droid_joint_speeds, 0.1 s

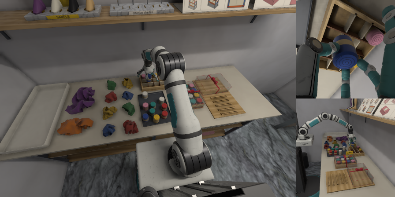R joints -6 51 69 -8 49 37, 776 46 158, 20 -8 -98, 87 -45 21, 47, tips 0 -31 147, 94 -31 143, 19 25 146, -18 26 146, -93 -30 143. Torso joints 737. Base. Camera 16 176 853, 58 -9 -81, -16 -99 0

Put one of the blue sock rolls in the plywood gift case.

[0.11, 0.36, -0.64, 0.18, 0.09, -0.88, 0.80, 0.000, 0.000, 0.000, 0.000, 0.000, 0.000, 0.000, 0.000, 0.000, 0.000, 0.000, 0.000, 0.000, 0.000, 0.000, 0.000, 0.000, 0.000, 0.00]
